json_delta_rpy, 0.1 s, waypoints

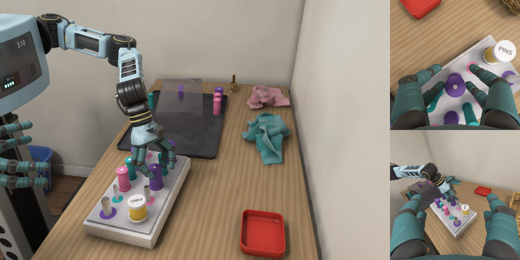R 426 -321 323, 60 76 -26, 74 -65 -17, 112, tips 19 -66 131, 19 66 131, -19 66 131, -19 -66 131. L 578 -82 126, 35 -24 -91, -57 -82 0, 49, tips 19 33 131, 19 -33 131, -19 -28 130, -19 28 130. Base. Camera 864 -713 682, -23 82 -53, 96 27 -1

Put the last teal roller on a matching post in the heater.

{"right": {"position": {"x": -0.1, "y": 0.1, "z": -0.2}}, "left": {"position": {"x": 0.0, "y": 0.4, "z": 0.5}, "rotation": {"roll": 0.0, "pitch": 0.3, "yaw": 0.8}, "thumb": {"thumb_x": 0.0, "thumb_y": 0.2, "thumb_z": 0.0}, "index": {"index_x": 0.0, "index_y": -0.4, "index_z": 0.0}, "middle": {"middle_x": 0.0, "middle_y": -4.7, "middle_z": 0.9}, "ring": {"ring_x": 0.0, "ring_y": 4.3, "ring_z": 0.6}}, "base": {"forward": -0.2, "left": -0.3, "turn_left": 0.0}}
